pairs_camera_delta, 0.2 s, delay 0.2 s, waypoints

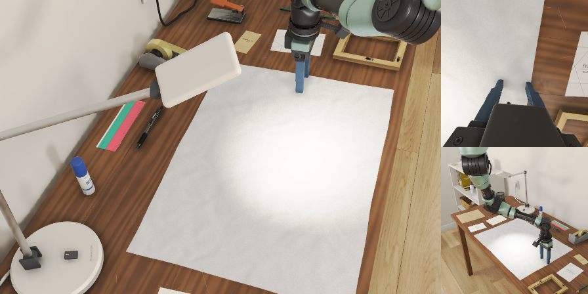R 192 -157 1258, 8 65 76, 33 -73 60, 44. Camera 1593, -8 -65 -75

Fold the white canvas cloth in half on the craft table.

position x=-2 y=+6 z=+1 rotation rx=-0.4 ry=-0.1 rz=+0.0 grip=-14
